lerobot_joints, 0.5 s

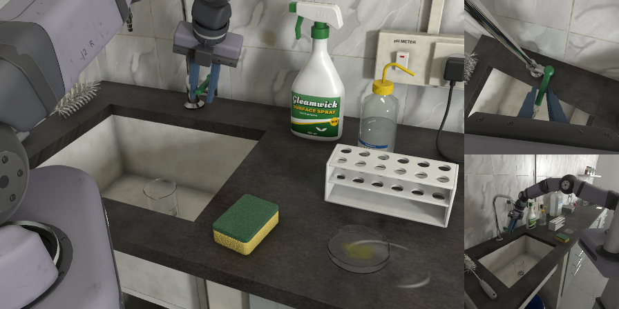R joints -51 64 50 23 51 -20, 403 561 925, -5 42 -91, 85 -45 -26, 26. Torso joints 844. Camera 172 -354 1346, 26 81 -53, 94 -34 -6
{"j1.pos": -51.3, "j2.pos": 63.6, "j3.pos": 49.7, "j4.pos": 22.8, "j5.pos": 51.2, "j6.pos": -20.1, "grip.pos": 20, "t1.pos": 844.5}

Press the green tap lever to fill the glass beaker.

{"j1.pos": -48.7, "j2.pos": 66.1, "j3.pos": 44.8, "j4.pos": 22.8, "j5.pos": 54.1, "j6.pos": -21.7, "grip.pos": 20, "t1.pos": 844.4}
